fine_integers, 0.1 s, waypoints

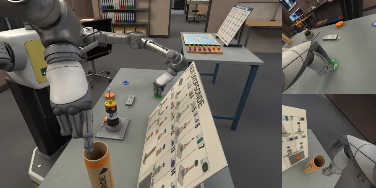R 711 -383 313, 0 0 -100, 70 -71 0, 48, tips 11 7 134, 16 95 135, 7 47 80, -11 43 71. L 632 285 19, -14 5 -99, 50 87 -3, 2, tips 16 -37 134, 18 -63 136, 7 -47 73, -11 -44 64. Base. Camera 933 -574 566, -37 77 -52, 90 43 -1
71124,-38314,31284,-29065,-11871,-72,4834,1138,678,13426,1583,9527,13536,694,4738,7988,-1072,4309,7091,63209,28539,1919,-7747,-28953,-139,222,1629,-3677,13400,1756,-6323,13554,678,-4716,7269,-1068,-4378,6426,0,0,0

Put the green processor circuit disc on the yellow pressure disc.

71136,-38360,31256,-29035,-11845,-151,4793,1104,693,13425,1585,9478,13533,616,4738,7966,-1074,4308,7101,63200,28540,1921,-7638,-29006,-124,0,1701,-4827,13039,1909,-5209,13193,678,-4716,6969,-1068,-4478,6126,0,0,0
